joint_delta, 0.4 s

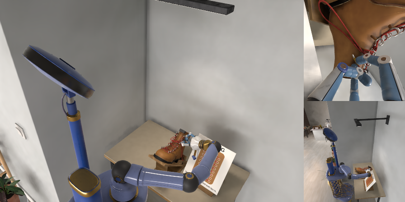R joints 70 88 85 79 -25 71 -104, 573 -66 1012, 15 88 -46, -25 48 84, 19, tips 0 27 98, 11 6 132, -11 6 132. Torso joints 581. Base. Camera -517 -618 2174, 65 50 -57, 62 -79 2

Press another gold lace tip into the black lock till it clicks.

R500500500500500500500495t500499500i496499501m504498501 B500500500
